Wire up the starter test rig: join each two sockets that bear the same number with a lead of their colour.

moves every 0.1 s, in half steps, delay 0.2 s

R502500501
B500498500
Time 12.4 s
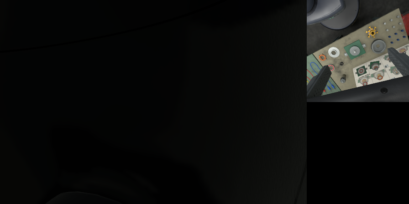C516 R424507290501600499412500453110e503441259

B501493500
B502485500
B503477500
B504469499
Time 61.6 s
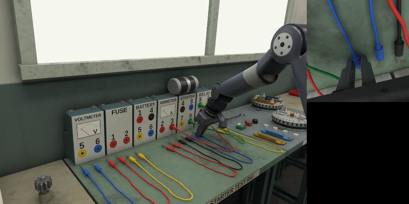C516 R555607485475591534420500440012e592504399

hold
R500480500
R502456500
R501426498
R504404499
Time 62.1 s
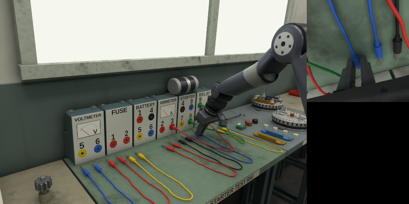C516 R555604485475591534420500440012e593504399

R509394504
R522396513
R548426535
R574462556500498500500
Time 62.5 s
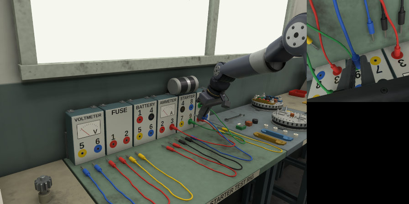C516 R556584486475591534420500440012e595498392

R587488567
R587502569500500498500
R574530566500500498500
R553556557
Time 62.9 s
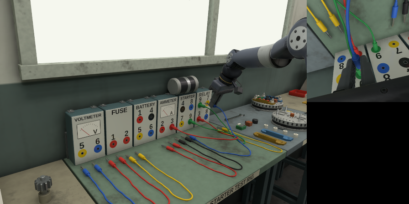C516 R572576498474591533421500439012e601500396

R525578541500498500500
R500586525
R491572513
R493544506
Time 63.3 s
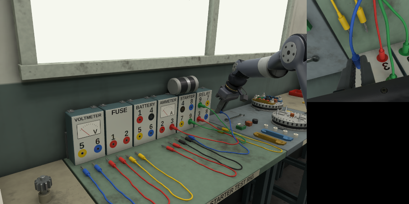C516 R580590509474591532421499438012e604509408

R499518502
R500506500
hold
hold
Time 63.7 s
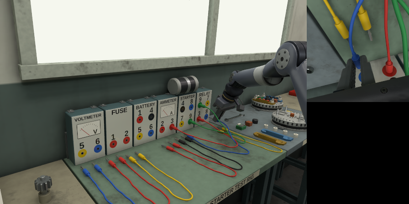C516 R579599511475591532421500438012e603514413

R497496503500500498500
R492496508
R488498511498500499500
R488498511
R489498513
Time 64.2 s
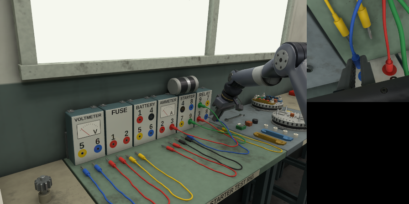C516 R578598512475592532421500438012e603515414

R487498514
R485498516
R484498520
R483498523502500501500
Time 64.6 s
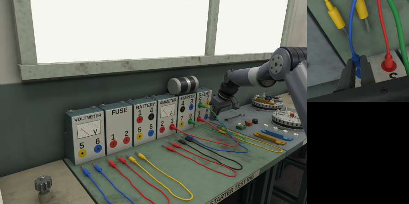C516 R576599515476592531421500438012e601519416

R481496523
R481496523
R483496523
R487496516
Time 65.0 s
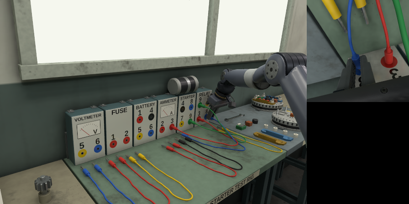C516 R573599518476593530421500438012e600523419

hold
R499496502
R505496495
R506496492
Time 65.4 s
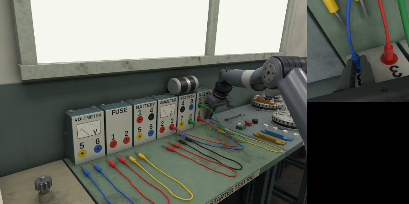C516 R572599520477593529421500438012e599525421

hold
hold
R504496493498500500512
hold
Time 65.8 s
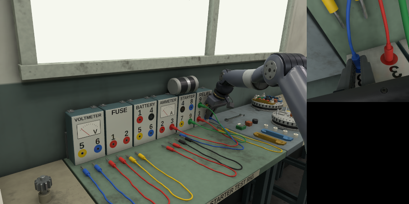C516 R572599520476592532421500439012e599523419

hold
hold
hold
hold
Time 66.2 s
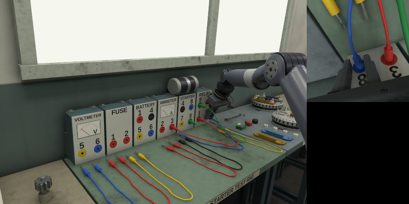C516 R573598519475592531421500439024e600522419

R500498498
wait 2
R504480493
R509460487
R512432483502498501500
R507412478505494503500
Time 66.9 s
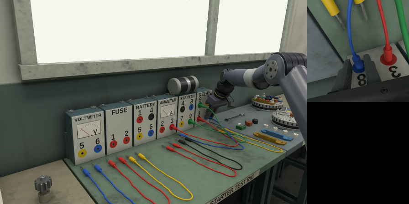C516 R573597518475592531421500439024e600522418

R486414460505494503500
R459432444505494505500
R434462432505492505500
R421486425505492505500
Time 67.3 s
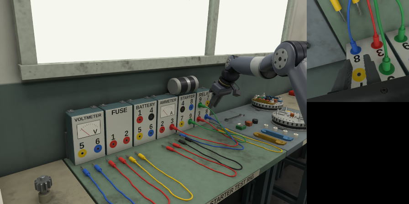C516 R573581513473591533423500436024e601512411

R419498421505492505500
R419502421505492505500
R424516426505492505500
R432536433506492507500
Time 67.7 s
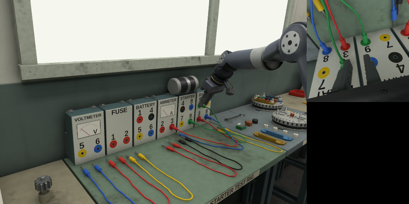C516 R557576498468588535427500432024e597502397

R448558447504494507500
R466572461503494505500
R480562476503494503500
R490540486
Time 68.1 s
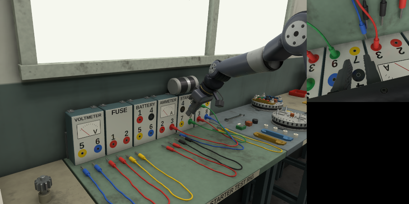C516 R542584483462585537430500428024e593498390

R496520493
R499504496
hold
hold
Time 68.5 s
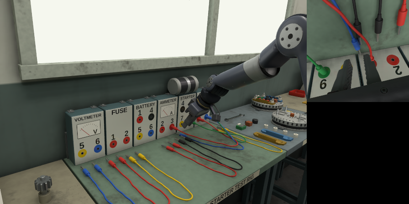C516 R539594480460584537432500427024e591499392

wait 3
R500498502
hold
R502498500
hold
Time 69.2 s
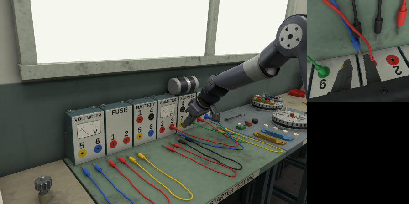C516 R539594480460584537432500427024e591499392

hold
R505510495500500500497
R506524492
R500536498500498500500
R491542506
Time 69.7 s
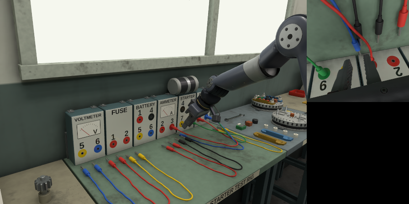C516 R539595480460584537432500427021e591499392

R488538511
R488528509
R491516506
R497508505
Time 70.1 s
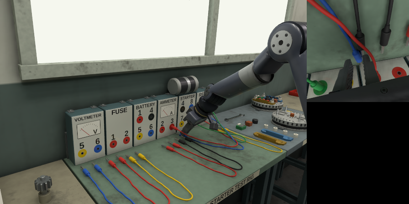C516 R538604481460584537433500426021e589503396

R506504507
R513504509
R516504513
R513504511500500500500
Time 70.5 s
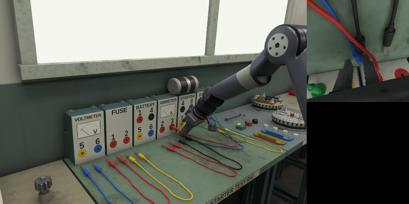C516 R537605483460584537433500426021e588505398

hold
R502506500
R501508498
R501512498
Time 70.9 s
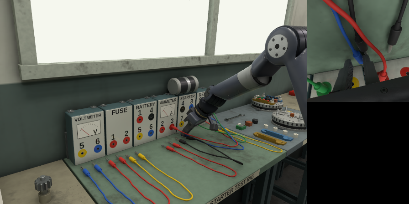C516 R539605485459584537433500426021e589505399

hold
hold
hold
R507502494500500498503
R512490489500498498500
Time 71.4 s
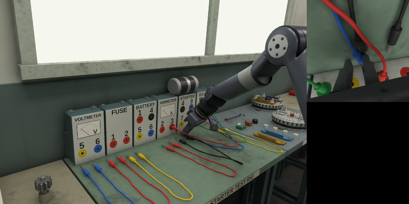C516 R539605484459583537433500426021e589505399

R515466486500494498500
R513444486500490500500
R506446490500490500500
R499462496500492498500
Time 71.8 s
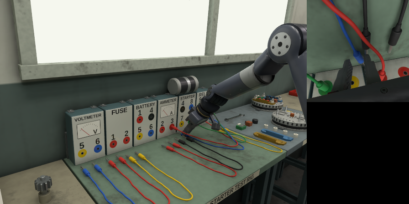C516 R540602483459584536434500425024e590503397

R498480500
R500492500500498500500
hold
hold
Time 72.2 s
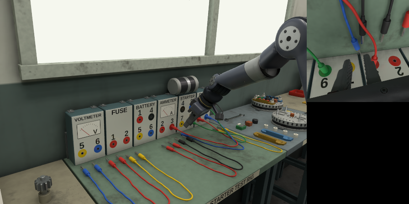C516 R541594482457584533438500421024e592501394

hold
hold
R510504491500500500486
R522510482
R540516469
